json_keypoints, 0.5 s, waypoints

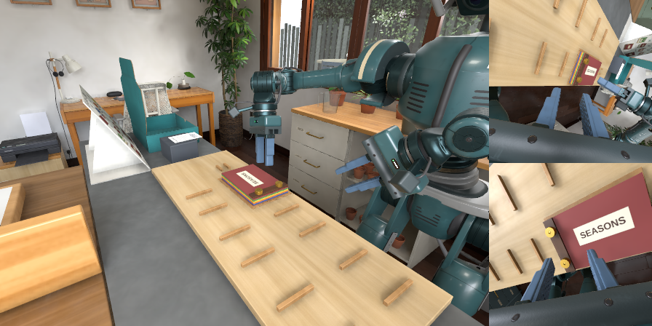R 399 -296 118, 16 24 -96, -20 -94 -27, 50. L 389 -38 170, 13 -76 -64, 11 -63 77, 30. Base. Camera 809 232 423, -49 -76 -43, -84 55 -1
{"right": {"points": [380.3, -324.7, 232.6, 406.3, -263.1, 127.1, 392.6, -328.7, 108.4]}, "left": {"points": [372.8, 52.4, 247.0, 391.7, -54.2, 189.6, 386.2, -22.6, 151.1]}, "base": [0.0, 0.0, 0.000]}

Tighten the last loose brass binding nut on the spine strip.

{"right": {"points": [390.0, -394.3, 246.3, 417.7, -306.4, 161.9, 421.6, -367.4, 128.5]}, "left": {"points": [372.9, 52.3, 247.0, 391.8, -54.3, 189.5, 386.3, -22.7, 151.0]}}
